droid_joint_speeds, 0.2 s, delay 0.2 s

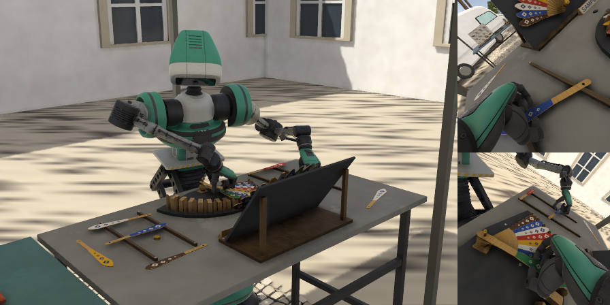R joints -61 142 56 100 145 -52 -67, 423 -53 45, -16 -2 -99, -23 97 1, 8, tips 18 30 106, 18 62 108, 6 43 69, -10 41 61, -21 40 55. L joints -25 48 34 130 62 -67 7, 395 356 12, -1 -13 -99, -99 12 -1, 18, tips 17 -24 106, 17 -69 108, 6 -44 74, -10 -40 65, -21 -39 60. Torso joints 204. Base. Camera 2121 -895 757, -85 44 -28, 46 89 -1

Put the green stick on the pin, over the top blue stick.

[0.00, 0.00, 0.00, 0.00, 0.00, 0.00, 0.00, 0.95, 0.000, 0.000, 0.000, 0.000, 0.000, 0.000, 0.000, 0.000, 0.000, 0.000, 0.000, 0.000, 0.000, 0.000, 0.000, 0.00, 0.00, 0.00, 0.00, 0.00, 0.00, 0.00, 0.82, 0.000, 0.000, 0.000, 0.000, 0.000, 0.000, 0.000, 0.000, 0.000, 0.000, 0.000, 0.000, 0.000, 0.000, 0.000, 0.000, 0.000, 0.000, 0.00]
